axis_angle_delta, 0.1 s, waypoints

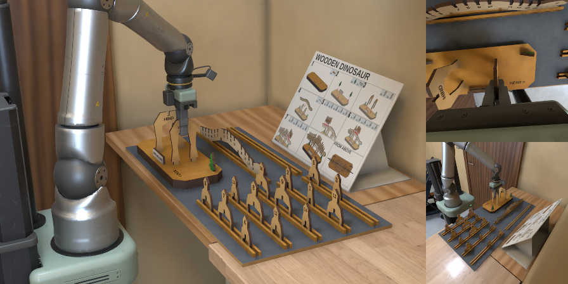R 377 228 128, 0 -2 -100, -1 -100 2, 6. Base. Camera -283 -1441 750, 38 86 -34, 91 -42 -3

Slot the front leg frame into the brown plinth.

position: 0.0 -0.1 -0.3; rotation: 0.86 0.30 -0.40 0.7; gripper: 0.0
base: 0.0 0.0 0.0
